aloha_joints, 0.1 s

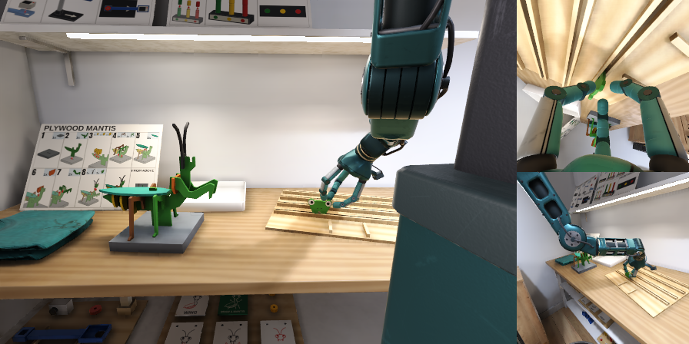R joints 37 15 65 43 -50 159, 488 -151 830, 20 46 -87, -91 41 0, 26, tips 0 -21 152, 18 11 152, -18 11 152. Torso joints 795. Base. Camera -142 180 1073, 95 -18 -24, -19 -98 0
[0.654, 0.261, 1.142, 0.742, -0.877, 2.770, 0.18, 0.000, -0.021, 0.152, 0.018, 0.011, 0.152, -0.018, 0.011, 0.152, 0.795, 0.000, 0.000, 0.000]

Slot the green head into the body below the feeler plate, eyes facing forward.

[0.643, 0.271, 1.082, 0.766, -0.832, 2.735, 0.18, 0.000, -0.022, 0.153, 0.019, 0.010, 0.152, -0.018, 0.011, 0.152, 0.795, 0.000, 0.000, 0.000]
